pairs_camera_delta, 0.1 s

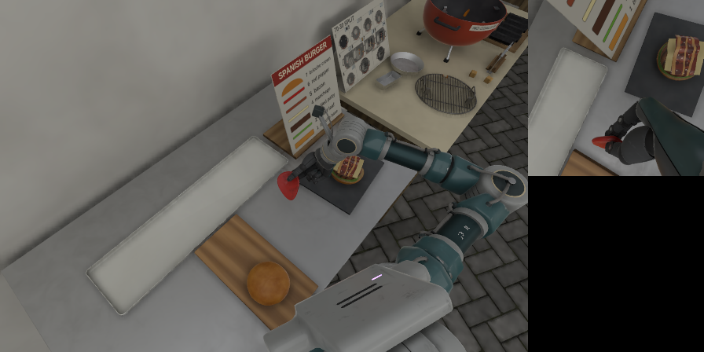R 83 3 892, -76 57 31, 35 -3 93, 1, tips 15 35 126, 24 50 126, 6 52 127, -10 43 56, -22 42 51. Base. Camera 878, 4 -56 -83

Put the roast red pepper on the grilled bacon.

position x=+48 y=-22 z=+19 rotation rx=-0.5 ry=+3.1 rz=+3.3 grip=-1 thumb thumb_x=+1 thumb_y=+17 thumb_z=-5 index index_x=-3 index_y=-8 index_z=-3 middle middle_x=-1 middle_y=-8 middle_z=-4 ring ring_x=+0 ring_y=+0 ring_z=+0 little little_x=+1 little_y=-1 little_z=+1
